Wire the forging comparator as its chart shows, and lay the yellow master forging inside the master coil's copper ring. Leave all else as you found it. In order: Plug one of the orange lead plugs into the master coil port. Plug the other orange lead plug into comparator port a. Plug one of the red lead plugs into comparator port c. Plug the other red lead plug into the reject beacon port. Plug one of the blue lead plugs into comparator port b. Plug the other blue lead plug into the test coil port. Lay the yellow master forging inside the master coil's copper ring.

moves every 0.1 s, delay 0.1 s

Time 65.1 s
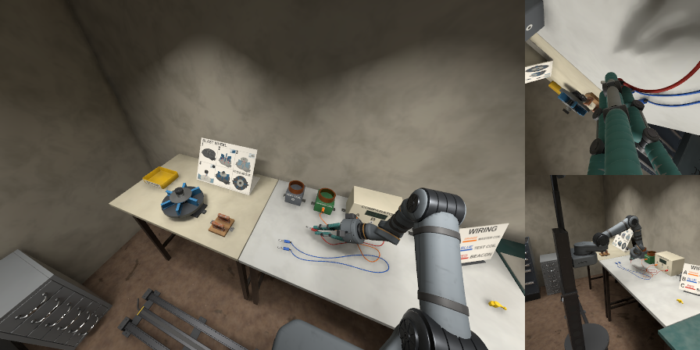C540 R574688374437562546556578472016e614586322

R554500491502515496500
R554500490501515496500
R554500490502515496500
R554500490502516495500
R554500489502516496500e518498474
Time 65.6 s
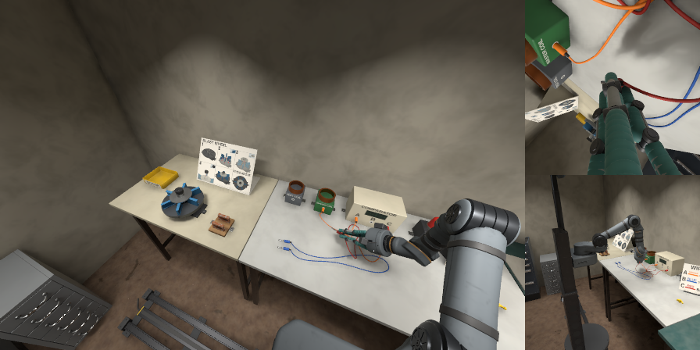C540 R604688369457564564552575460016e628584309

R555499489502517496500
R554499488502517496500
R554500488502517495500
R554500488502517495500
R554499487502518495500
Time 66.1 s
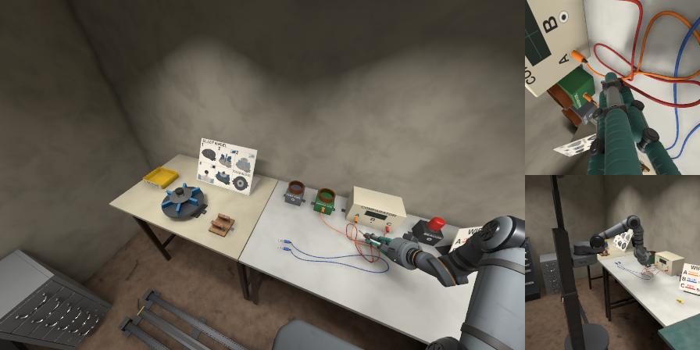C540 R633688363483563576543573448016e637584297

R554499486503518495500
R554499485503518495500
R554499485502518495500
R553500485502519495500
R552500485502519495500
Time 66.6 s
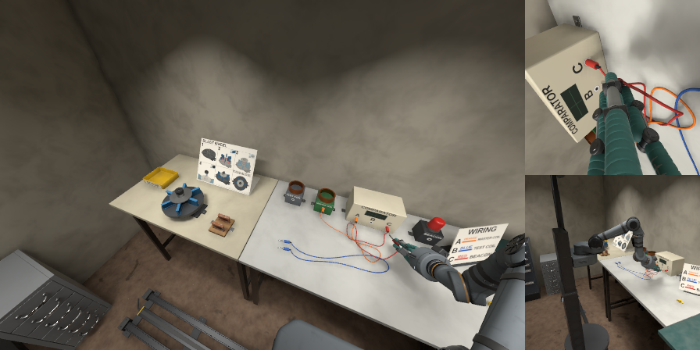C540 R660688356511560579532573440016e644586289

R552499485502518495500
R552500486502518495500
R548504491502516495500
R542510497502514496500
R533516505502511497500
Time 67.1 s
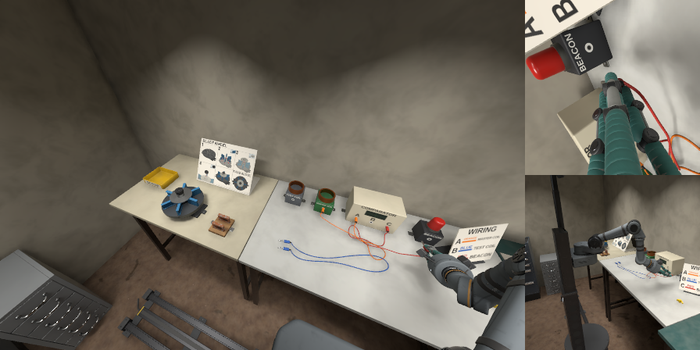C540 R690688348544554572516574434016e648591287

R524518510501508498500
R513512509
R503504504500502499500
hold
hold
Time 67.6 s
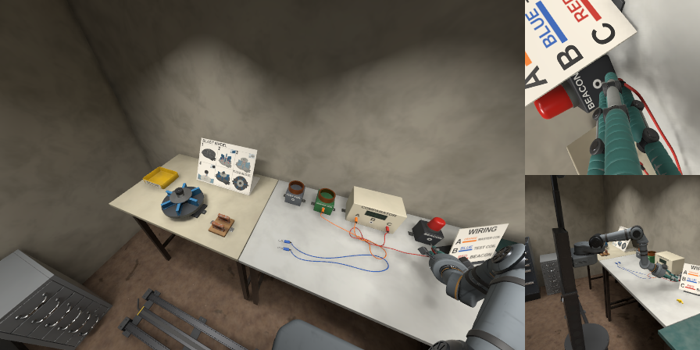C540 R702694350554551567510575434016e650600291

hold
hold
R500500501
R500500501
hold
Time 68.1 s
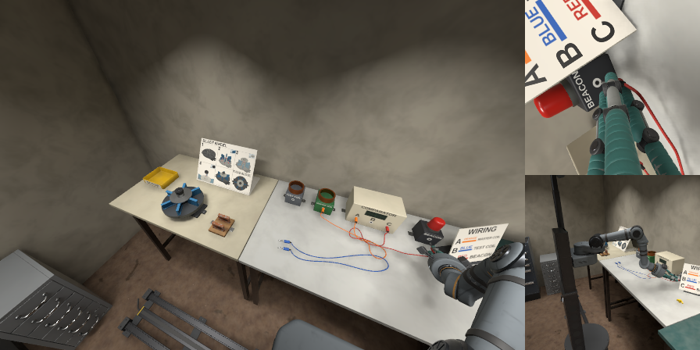C540 R701694351554551567510575434016e650600292

hold
hold
R502499505
R504498510
R504499511
R503499509
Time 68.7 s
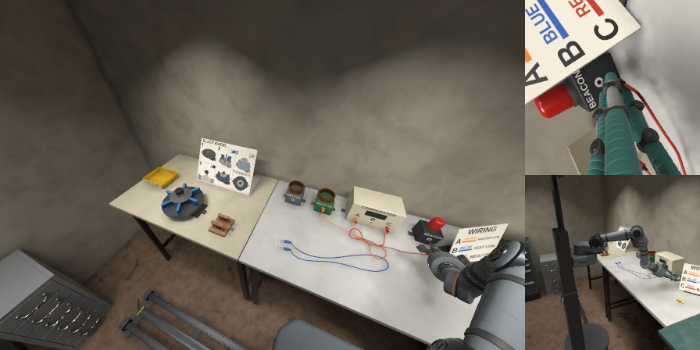C540 R702694353554551567510575434016e649600293

R503500507
R503500506
R501500504
hold
hold
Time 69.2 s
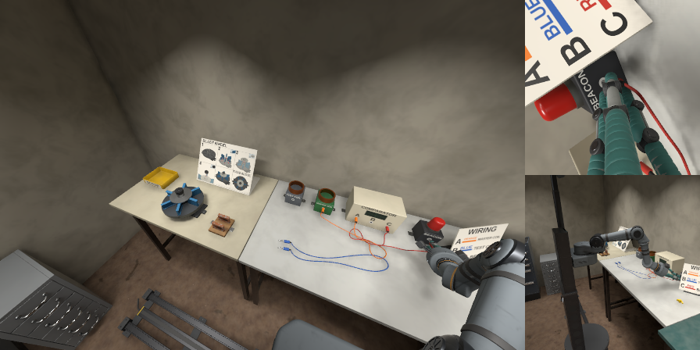C540 R703694356554551567510575434016e648601294

R500500500500499500500
hold
R500500501
R502500505
R504500510
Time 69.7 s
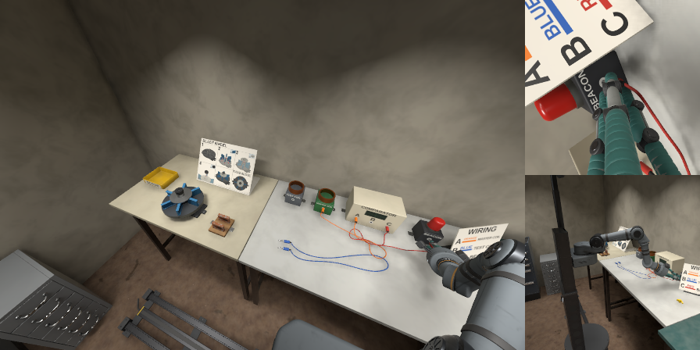C540 R703694357554551567511575434016e649601294

R504500511498500496500
R504500513497500491500
R503500511495500487500
R504500513495499486500
R505500513499499495500
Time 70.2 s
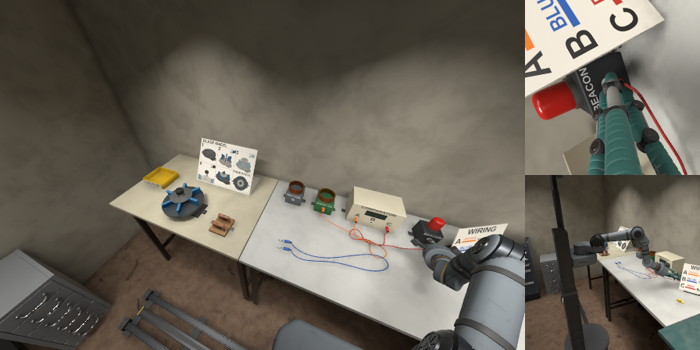C540 R705694360560549564517570430016e647603300

R507499514504498505500
R508498515506498511500
R508499514507499511500
R506499512505499506500
hold
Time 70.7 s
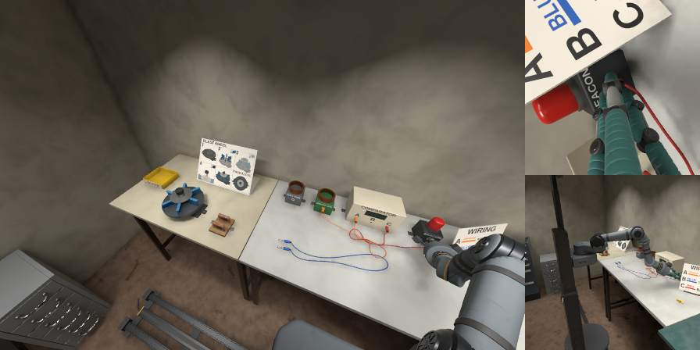C540 R706694362554553565511573432016e647602298

hold
hold
hold
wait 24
R503500509500499495500
R503500510498499491500
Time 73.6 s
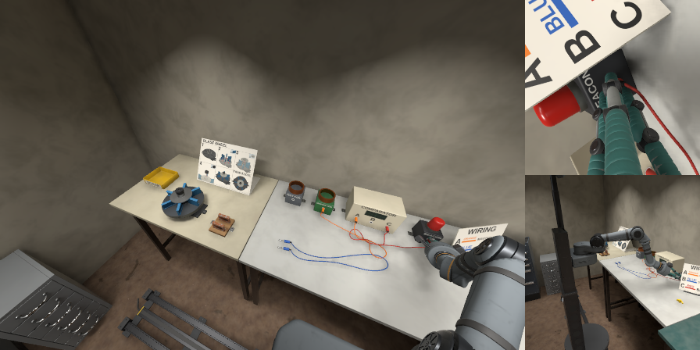C540 R706694362554553566509574433016e648602298

R504500510498499492500
R504499510
hold
hold
R502499505
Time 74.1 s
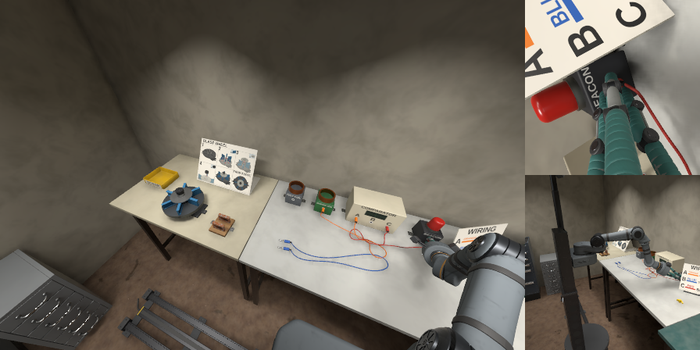C540 R706694363558551564515571431016e647603301

R500499500
R500499499
hold
hold
hold
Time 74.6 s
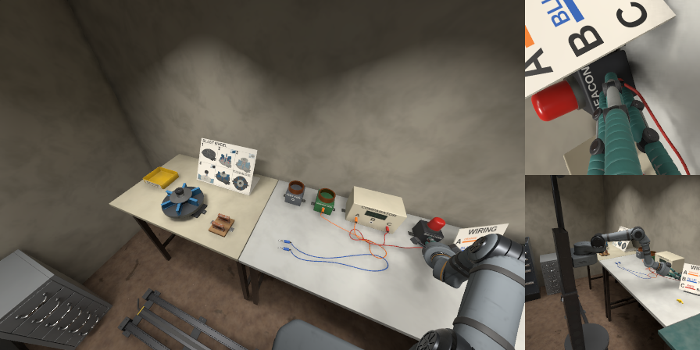C540 R705694362558549565516571431016e646603299

hold
hold
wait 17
R500499499501500500510
hold
hold
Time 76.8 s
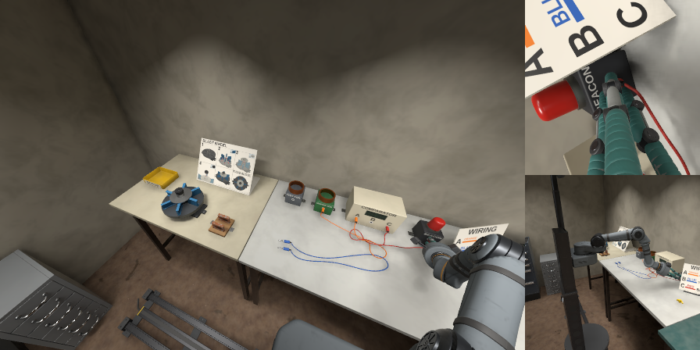C540 R705694362558549565516571432017e647603299

hold
hold
R492494496499499500500
R482484490499498501500
R470476486499494502500
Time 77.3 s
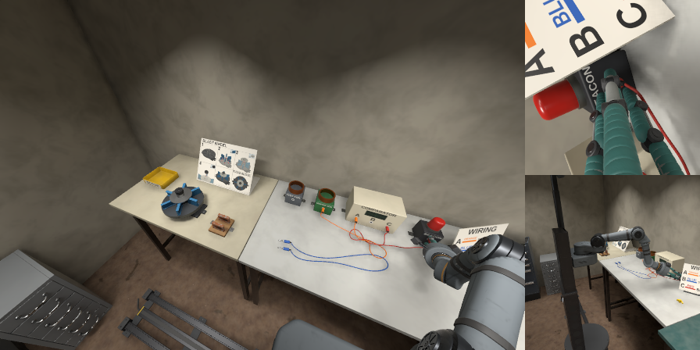C540 R704693361557549565517571432026e646602298

R460474487499489504500
R455480493498485505500e493469480
R452491500497482506500e493479482
R450498505497481506500e494485489
R450501507497481506500
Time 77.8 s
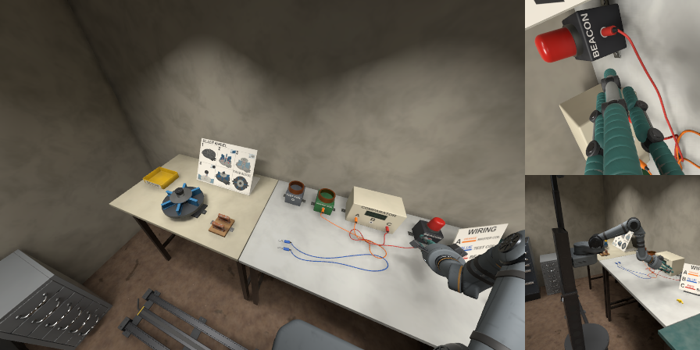C540 R686683356543554573524570433026e643586291

R450502507497481507500
R449502506498481507500
R449502504498481507500
R447502504497481506500
R445502503497481506500
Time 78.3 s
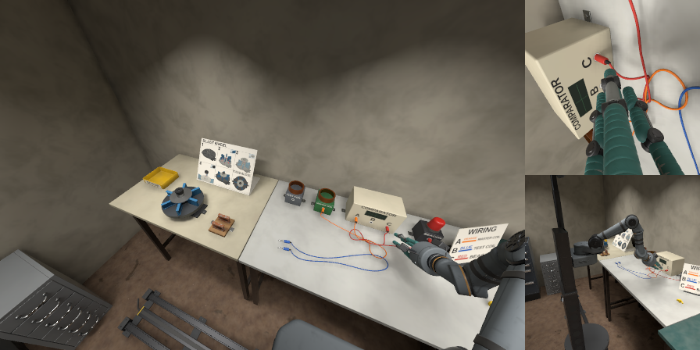C540 R657683359508561579539571441026e640581290

R443502502497481507500
R444501500497481507500
R443501499497482506500
R442502498497482506500
R441502497497482506500
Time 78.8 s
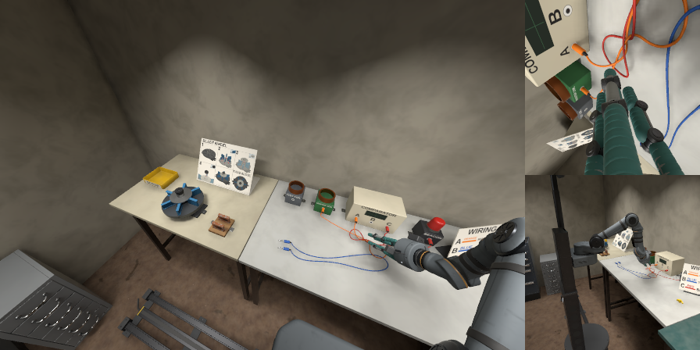C540 R628684360476565572550572452026e636579295

R442501495497482506500
R443501494498483506500
R444501494498483506500
R444501495497483506500
R445502496497484505500
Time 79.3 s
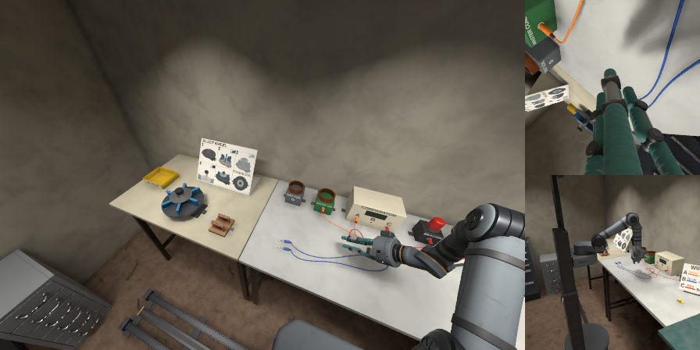C540 R597685357448564557555576465026e629580305

R447504497498485505500
R450507497498486505500e478512521
R452509498498488504500e476515522
R455510498498489504500
R455511500498489504500
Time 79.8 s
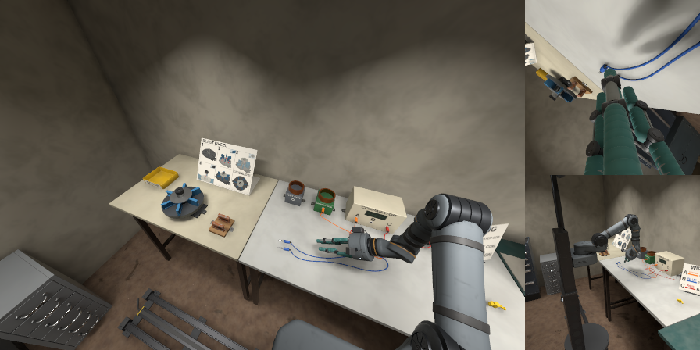C540 R571687355432561539557579476026e617585317

R457512502498490504500
R458512501499490503500
R471508500499493502500
R487503500
hold
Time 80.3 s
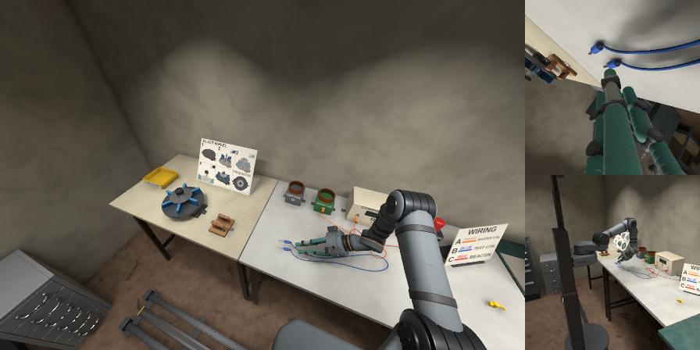C540 R547694355421558522555582484026e604593329

hold
hold
hold
R490508504500498500503
R481515508500496500500
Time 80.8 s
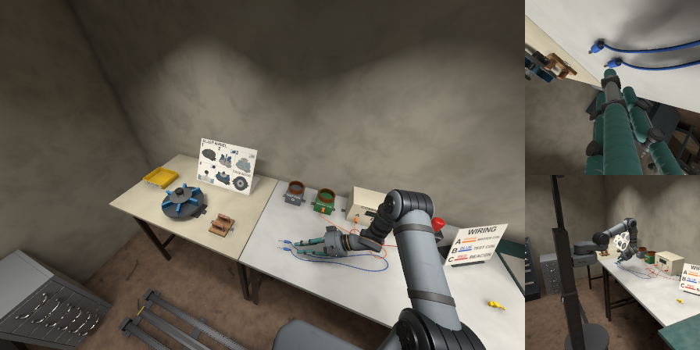C540 R546694355421557522555582484026e603593330

R478518509500495500500
R482517508500496500500
R488515504
R494512501
R498507500
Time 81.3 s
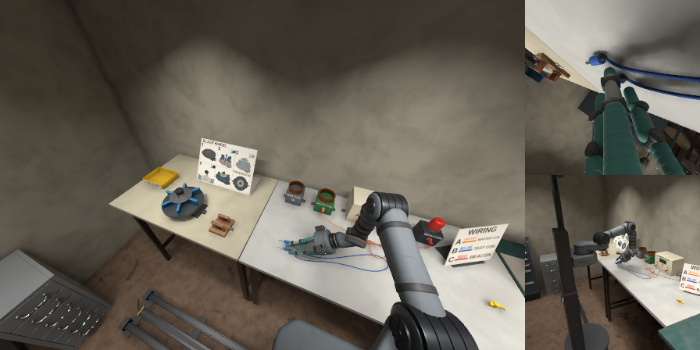C540 R537702359419557516556582488029e596602336

hold
R499502500500500499500
hold
R499502500500500499471
hold
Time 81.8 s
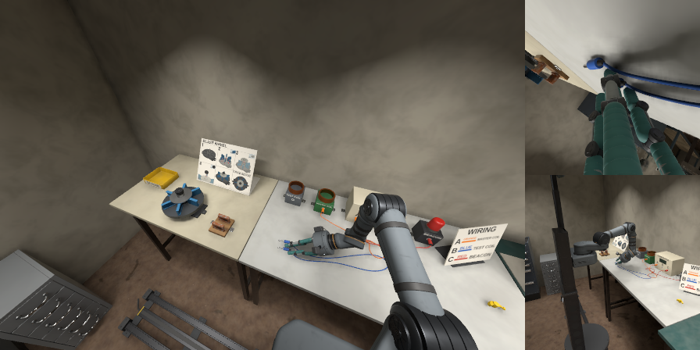C540 R537704359420557517556582489029e595604337

R498501501
hold
R499500500
hold
hold
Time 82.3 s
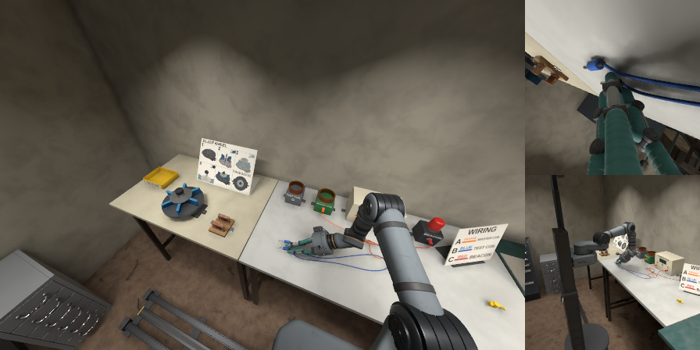C540 R536704359420558516557582489017e595603337

hold
hold
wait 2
R500500499
hold
hold
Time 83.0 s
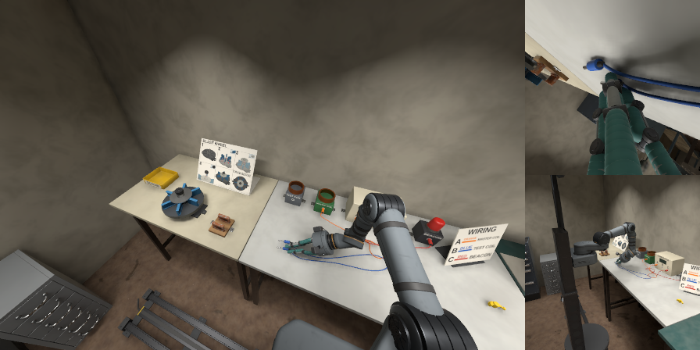C540 R536704359420558517557582489016e595604337

hold
R501482500500505500500
R503465502500511500500
R513463503500515500500
R524471505500516501500e514474479
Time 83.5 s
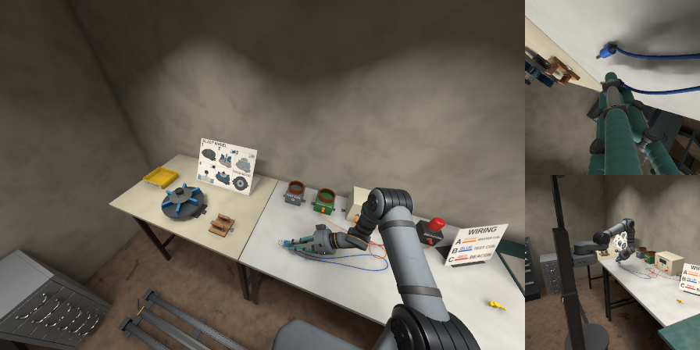C540 R537695359423558525556581483016e594595334

R535481509500517502500e521482477
R542489511500518501500e524489483
R544494511500518501500e525493484
R545495511500518500500
R545496510500518500500
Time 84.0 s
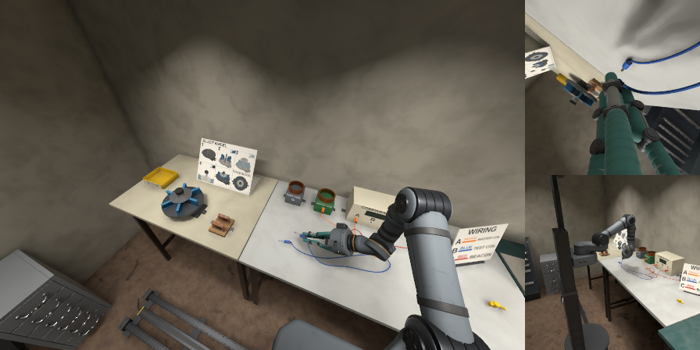C540 R558686364434557549546582466016e605586324

R546495509500518500500
R545496508500519500500
R544496507500519499500
R544497506500518499500
R544497505500518500500
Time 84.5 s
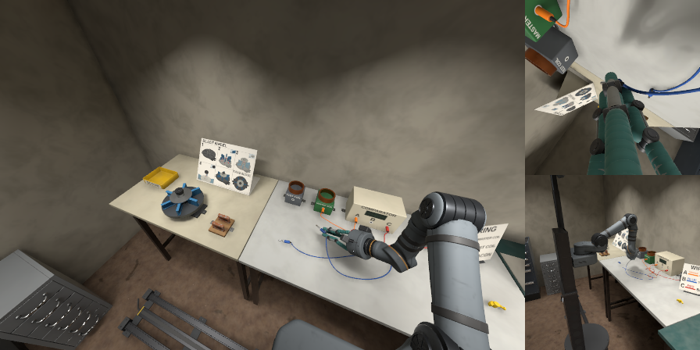C540 R582684369455557568532582452016e614583316

R544498504500519500500
R542498502500518500500
R542498500500518500500
R542498499500518499500
R542499498500518499500
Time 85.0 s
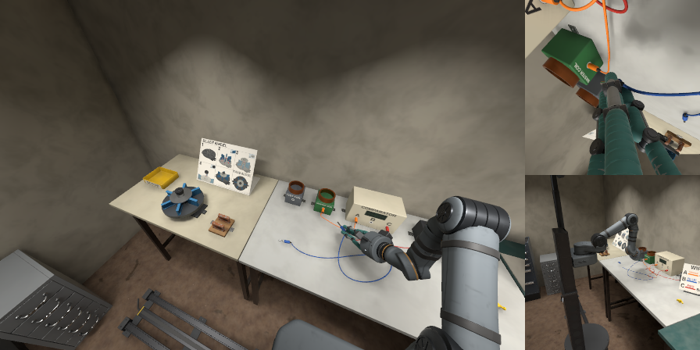C540 R606683370480557579514582445016e621582311

R541499497500519500500
R541499497500519500500
R541500496500519499500
R540502497500518499500
R538505499500518500500
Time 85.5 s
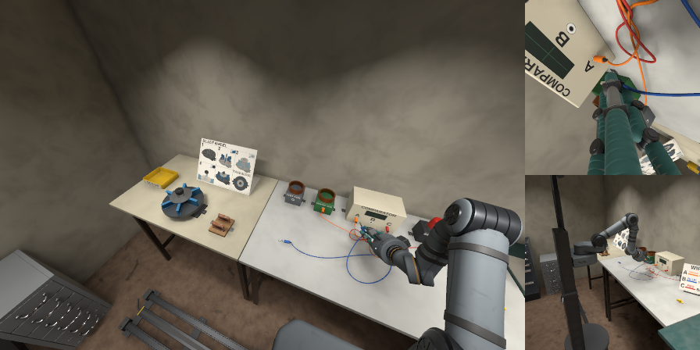C540 R626682369505557582496582443016e623581309

R532513504500517500500
R524520509499516499500
R515526512499514499500
R508526513500511499500
R503516509500506500500
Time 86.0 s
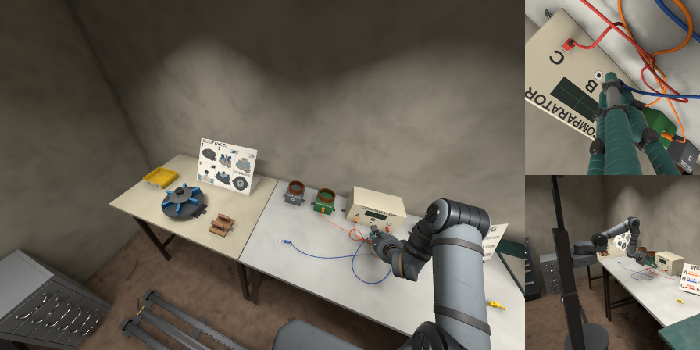C540 R642692372530557576479582447016e622589316

hold
hold
hold
R499501500
hold
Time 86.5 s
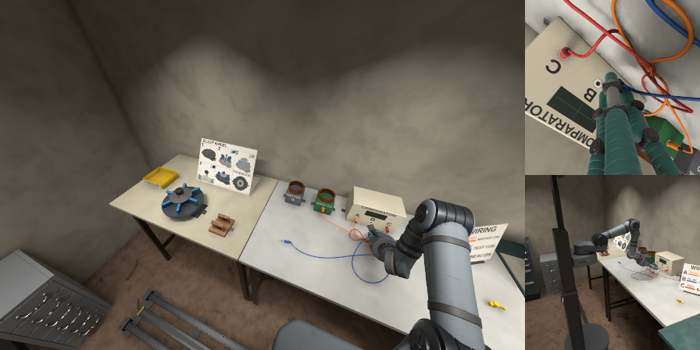C540 R642694373533558575477582447016e619593320

hold
hold
hold
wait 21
R502499506
R503498511
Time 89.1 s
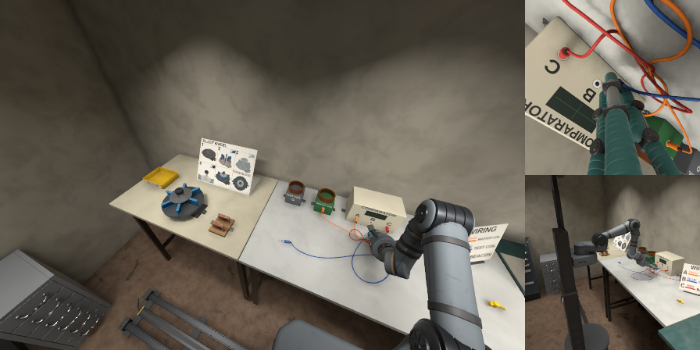C540 R642694373532558575477582447016e619593320

R503498512
R503499509
R503499508
R503499506
R502499504
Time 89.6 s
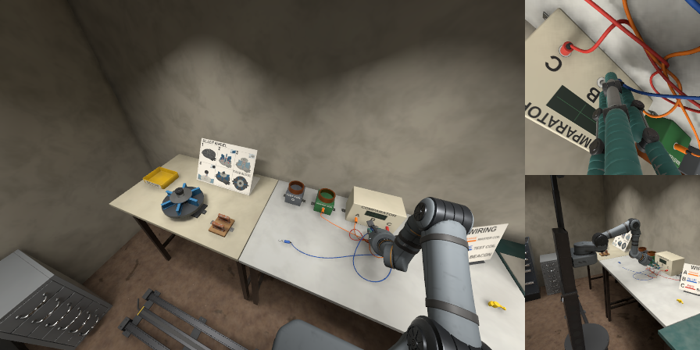C540 R644694379533558575477582447016e619593321

hold
hold
hold
R502500504
R504499509
R505500510502500503500
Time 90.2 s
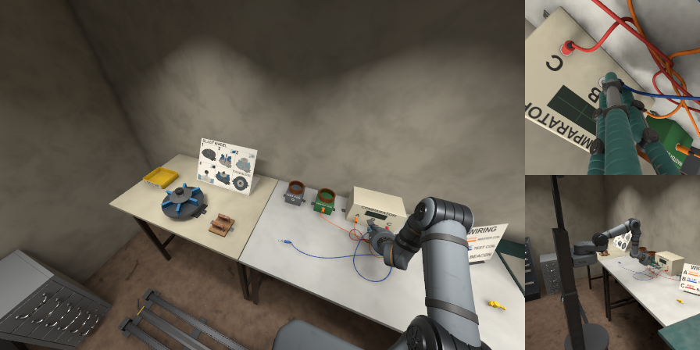C540 R644694380532558575477582447016e619593321

R506499511504500507500
R506500510506500512500
R506499509507500513500
R506499510504500504500
R505498512500501494500
